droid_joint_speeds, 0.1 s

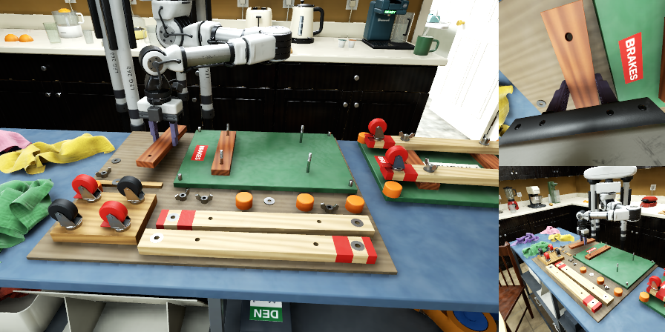R joints -37 90 94 138 93 88 124, 517 -172 860, 0 0 -100, 70 71 0, 47. Torso joints 623. Base. Camera 1288 -400 1263, -70 47 -54, 55 83 2

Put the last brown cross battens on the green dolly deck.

[-0.11, 0.19, -0.54, -0.07, -0.56, 0.23, -0.19, 0.66, -0.007, 0.000, 0.000, 0.00]
